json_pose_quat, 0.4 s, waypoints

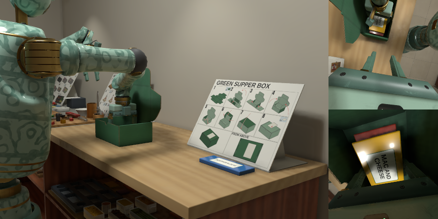R 504 30 36, 0 0 -100, 100 -5 0, 100. L 461 227 262, -1 -35 -94, -100 4 0, 40. Base. Camera -249 -1223 327, 61 78 -13, 79 -62 0
{"right": {"position": [0.504, 0.030, 0.036], "rotation": [0.001, -0.724, -0.689, -0.002], "gripper": 0.100}, "left": {"position": [0.461, 0.227, 0.262], "rotation": [0.126, 0.681, -0.711, 0.123], "gripper": 0.040}, "base": [0.000, 0.000, 0.000]}

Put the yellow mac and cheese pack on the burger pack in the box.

{"right": {"position": [0.501, 0.027, 0.071], "rotation": [0.000, -0.730, -0.683, -0.003], "gripper": 0.110}, "left": {"position": [0.461, 0.228, 0.262]}}
